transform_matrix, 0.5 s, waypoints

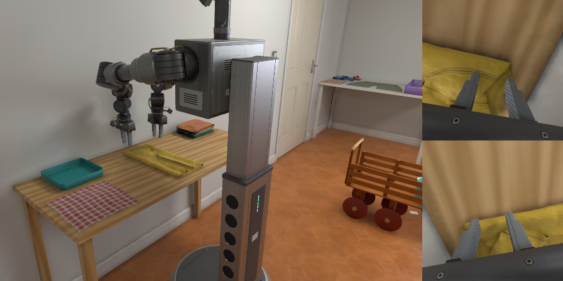R 571 -95 78, -1 5 -100, -100 -8 0, 39. L 594 95 82, 0 -5 -100, 100 3 0, 39. Base. Camera -729 986 692, 60 -72 -36, -76 -65 3
right matrix: 0.076 -0.997 -0.008 0.571 -0.996 -0.076 0.052 -0.095 -0.052 0.004 -0.999 0.078; gripper: 0.039
left matrix: -0.030 1.000 0.000 0.594 0.998 0.030 -0.054 0.095 -0.054 -0.001 -0.999 0.082; gripper: 0.039
base: 0.000 0.000 0.000

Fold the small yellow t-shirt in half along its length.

right matrix: 0.031 -1.000 -0.001 0.608 -0.998 -0.031 0.056 -0.050 -0.056 -0.001 -0.998 0.066
left matrix: -0.028 1.000 0.004 0.603 0.998 0.028 -0.054 0.093 -0.054 0.002 -0.999 0.067
